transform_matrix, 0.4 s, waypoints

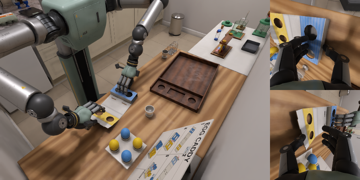R 461 -356 960, -3 73 -68, -4 68 73, 47, tips 0 -37 146, 23 28 147, 0 28 146, -23 28 146. L 452 -118 915, 2 -48 -87, -5 87 -48, 38, tips 0 31 145, 23 -27 147, 0 -25 146, -23 -28 146. Base. Camera 845 -618 1579, -38 58 -72, 83 55 0
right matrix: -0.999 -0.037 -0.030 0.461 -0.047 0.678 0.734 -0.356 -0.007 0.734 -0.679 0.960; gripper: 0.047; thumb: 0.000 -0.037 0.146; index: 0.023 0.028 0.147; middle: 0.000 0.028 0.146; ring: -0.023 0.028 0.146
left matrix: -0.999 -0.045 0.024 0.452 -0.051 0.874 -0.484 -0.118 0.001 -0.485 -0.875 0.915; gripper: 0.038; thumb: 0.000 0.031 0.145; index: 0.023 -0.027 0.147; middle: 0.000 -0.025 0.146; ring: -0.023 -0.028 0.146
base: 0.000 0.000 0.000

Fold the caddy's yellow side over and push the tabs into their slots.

right matrix: -0.999 -0.040 -0.037 0.457 -0.054 0.661 0.749 -0.296 -0.005 0.749 -0.662 0.994; gripper: 0.031; thumb: 0.000 -0.022 0.144; middle: 0.000 0.028 0.147; ring: -0.023 0.028 0.147
left matrix: -0.999 -0.047 0.023 0.451 -0.052 0.881 -0.471 -0.118 0.002 -0.471 -0.882 0.909; gripper: 0.042; thumb: 0.000 0.028 0.145; index: 0.023 -0.028 0.146; middle: 0.000 -0.031 0.148; ring: -0.023 -0.028 0.147
